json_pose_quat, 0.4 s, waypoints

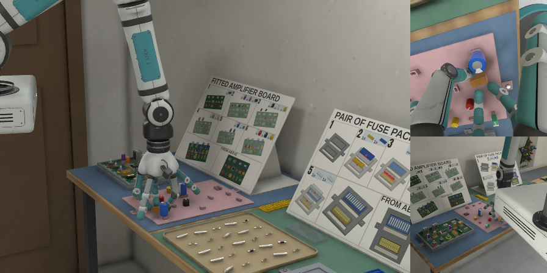R 464 -6 18, -1 -1 -100, -64 76 0, 33, tips 0 -25 147, 109 -35 133, 15 20 146, -15 20 147, -113 -37 129. Base. Camera 228 -1583 650, 21 94 -27, 98 -22 0
{"arm": {"position": [0.464, -0.006, 0.018], "rotation": [0.004, 0.343, -0.939, 0.003], "gripper": 0.033, "thumb": [0.000, -0.025, 0.147], "index": [0.109, -0.035, 0.133], "middle": [0.015, 0.020, 0.146], "ring": [-0.015, 0.020, 0.147], "little": [-0.113, -0.037, 0.129]}, "base": [0.000, 0.000, 0.000]}

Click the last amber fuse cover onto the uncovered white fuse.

{"arm": {"rotation": [0.000, 0.347, -0.938, 0.006], "gripper": 0.026, "thumb": [0.000, -0.019, 0.147], "index": [0.113, -0.036, 0.129], "middle": [0.012, 0.016, 0.146], "ring": [-0.012, 0.016, 0.147], "little": [-0.113, -0.036, 0.129]}}
